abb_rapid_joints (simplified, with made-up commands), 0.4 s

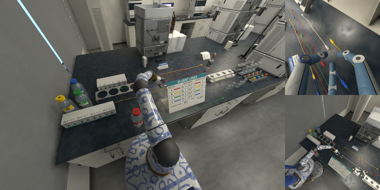R joints -3 73 -44 60 3 40 -108, 661 -343 98, 8 -66 -75, -11 74 -66, 29, tips 0 -22 147, 19 11 146, -19 11 147. Torso joints 576. Base. Camera 13 122 798, 62 -23 -75, -35 -94 0
MoveAbsJ [-3.0,73.2,-44.3,59.5,3.1,40.4,-108.0], v10, fine, tool0;
g_MoveTo 28.9;
Set_thumb [0.0,-22.4,146.6];
Set_index [19.3,11.4,146.4];
Set_middle [-19.5,11.4,146.8];
Set_torso [575.9];
Set_base [0.0,0.0,0.0];

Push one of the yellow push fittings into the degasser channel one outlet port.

g_MoveTo 29.2;
Set_thumb [0.0,-22.6,146.7];
Set_index [19.6,11.0,147.0];
Set_middle [-19.7,11.7,146.9];
Set_base [0.0,-19.2,0.0];
